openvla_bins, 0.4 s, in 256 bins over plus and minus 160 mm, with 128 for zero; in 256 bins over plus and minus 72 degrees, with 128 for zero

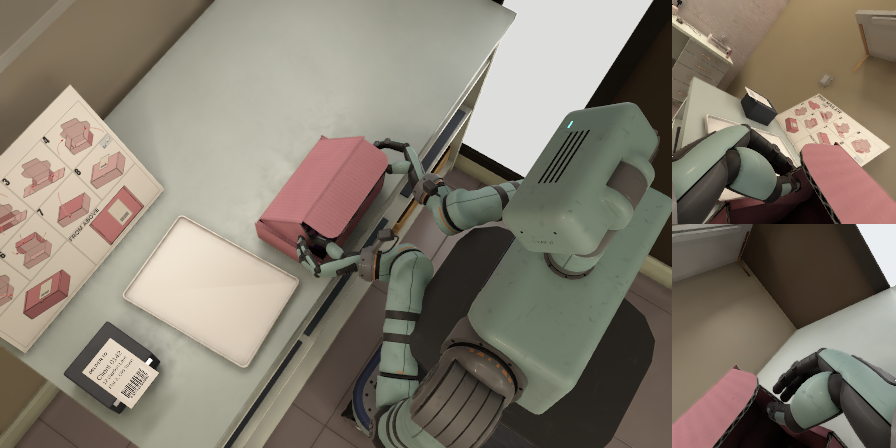R 71 -136 1379, -98 -13 15, 18 -87 45, 10, tips 13 30 103, 18 53 104, 4 54 105. L -59 30 1309, -69 -63 34, 71 -67 20, 0, tips 12 -32 105, 18 -41 105, 7 -44 106. Base. Camera 2162, 2 -39 -92

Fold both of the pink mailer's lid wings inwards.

134 104 103 140 130 102 143 128 115 129 128 138 129 128 138 128 128 128 128 128 128 128 0 128 128 128 128 128 128 128 128 128 128 128 128
